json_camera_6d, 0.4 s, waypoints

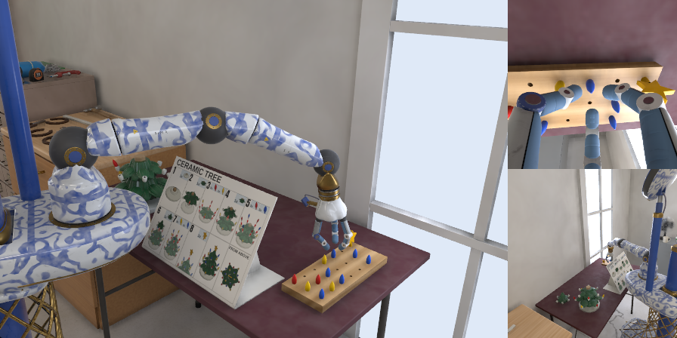R 232 215 1371, 15 92 35, 95 -23 21, 30, tips 0 -23 146, 20 12 147, -20 11 146. Base. Camera 1514, 1 -93 -37
{"arm": {"position": [0.232, 0.215, 1.371], "rotation": [-0.278, -0.306, 0.911, 0.949, -0.232, 0.212], "gripper": 0.030, "thumb": [0.000, -0.023, 0.146], "index": [0.020, 0.012, 0.147], "middle": [-0.020, 0.011, 0.146]}, "base": [0.000, 0.000, 0.000]}

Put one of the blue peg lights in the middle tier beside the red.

{"arm": {"position": [0.232, 0.238, 1.381], "rotation": [-0.278, -0.305, 0.911, 0.949, -0.232, 0.212], "gripper": 0.020, "thumb": [0.000, -0.016, 0.146], "index": [0.014, 0.008, 0.147], "middle": [-0.015, 0.009, 0.146]}, "base": [0.000, 0.000, 0.000]}
